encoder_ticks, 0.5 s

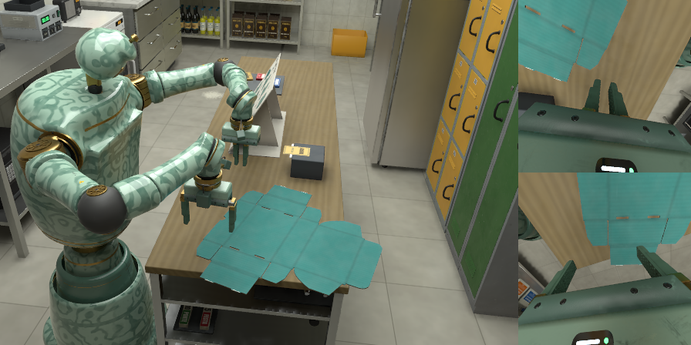R joints 112 41 -93 111 135 -111 16, 472 -165 114, 0 0 -100, 100 -1 0, 110. L joints 110 40 -90 110 135 -113 17, 474 160 116, 0 0 -100, -100 0 0, 16. Torso joints 250. Base. Camera 776 -1086 858, -16 84 -52, 98 21 4
3319,2515,995,3306,3579,784,2234,110,3297,2505,1027,3299,3583,757,2243,16,250,0,0,2048

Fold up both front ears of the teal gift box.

3242,2604,966,3390,3451,844,2280,16,3153,2481,1087,3135,3450,750,1904,16,250,0,0,2048
